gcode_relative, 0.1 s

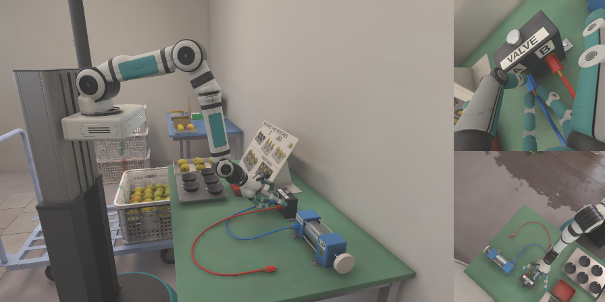R 699 -47 874, 77 14 -63, -62 -9 -78, 22, tips 0 -18 145, 105 -34 136, 11 16 146, -11 16 146, -101 -33 139. Base. Camera 473 -1021 1401, 5 95 -31, 100 -5 0

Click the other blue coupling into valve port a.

G91 G1 X-1.4 Y-0.3 Z-2.2 A0.0 B0.0 C0.0 S29.8
M100 (index) 1.1 0.0 -0.6
